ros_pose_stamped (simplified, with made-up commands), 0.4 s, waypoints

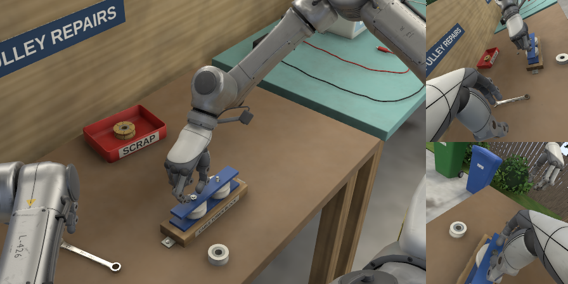R 562 19 78, -12 5 -99, -2 100 5, 11, tips 17 32 122, 18 70 123, 7 47 73, -11 44 64. L 594 319 178, 0 0 -100, -57 82 0, 43, tips 14 -21 134, 26 -80 135, 7 -81 135, -11 -43 71. Base. Camera 12 628 861, 50 -61 -61, -77 -64 1
right_pose: {position: {x: 0.5621, y: 0.0189, z: 0.0785}, orientation: {x: 0.014, y: -0.998, z: -0.025, w: 0.062}}
right_gripper: {position: 0.0109}
right_thumb: {thumb_x: 0.0166, thumb_y: 0.0318, thumb_z: 0.1221}
right_index: {index_x: 0.0179, index_y: 0.0704, index_z: 0.1231}
right_middle: {middle_x: 0.0073, middle_y: 0.0473, middle_z: 0.0732}
right_ring: {ring_x: -0.0110, ring_y: 0.0440, ring_z: 0.0645}
left_pose: {position: {x: 0.5940, y: 0.3194, z: 0.1783}, orientation: {x: 0.300, y: -0.954, z: 0.000, w: 0.001}}
left_gripper: {position: 0.0432}
left_thumb: {thumb_x: 0.0137, thumb_y: -0.0209, thumb_z: 0.1340}
left_index: {index_x: 0.0260, index_y: -0.0801, index_z: 0.1348}
left_middle: {middle_x: 0.0068, middle_y: -0.0805, middle_z: 0.1347}
left_ring: {ring_x: -0.0107, ring_y: -0.0433, ring_z: 0.0713}
base: {forward: 0.0000, left: 0.0000, turn_left: 0.000}

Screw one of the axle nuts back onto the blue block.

right_pose: {position: {x: 0.5623, y: 0.0180, z: 0.0785}, orientation: {x: 0.447, y: -0.891, z: 0.006, w: 0.074}}
right_gripper: {position: 0.0126}
right_thumb: {thumb_x: 0.0166, thumb_y: 0.0308, thumb_z: 0.1223}
right_index: {index_x: 0.0179, index_y: 0.0710, index_z: 0.1231}
right_middle: {middle_x: 0.0063, middle_y: 0.0473, middle_z: 0.0792}
right_ring: {ring_x: -0.0110, ring_y: 0.0440, ring_z: 0.0705}
left_pose: {position: {x: 0.5943, y: 0.3189, z: 0.1784}, orientation: {x: 0.299, y: -0.954, z: -0.001, w: 0.001}}
left_gripper: {position: 0.0433}
left_middle: {middle_x: 0.0067, middle_y: -0.0806, middle_z: 0.1347}
left_ring: {ring_x: -0.0107, ring_y: -0.0432, ring_z: 0.0715}
base: {forward: 0.0000, left: -0.0001, turn_left: 0.000}
